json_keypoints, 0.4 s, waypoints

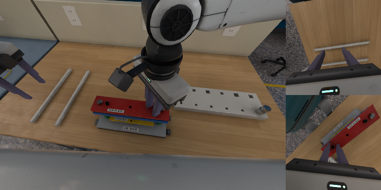R 301 -23 135, -1 0 -100, 83 57 0, 26. L 400 461 88, 0 0 -100, 99 -10 0, 73. Camera 141 2 449, 56 2 -83, 4 -100 0
{"right": {"points": [301.8, -23.2, 255.0, 282.2, -36.1, 135.1, 319.9, -10.3, 134.8]}, "left": {"points": [400.3, 461.3, 208.2, 446.5, 456.3, 88.3, 354.2, 466.0, 88.2]}}

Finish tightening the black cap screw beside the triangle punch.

{"right": {"points": [300.7, -23.0, 255.0, 289.7, -33.1, 135.1, 310.4, -13.3, 134.9]}, "left": {"points": [400.3, 461.4, 208.1, 446.5, 456.4, 88.2, 354.1, 466.1, 88.1]}}
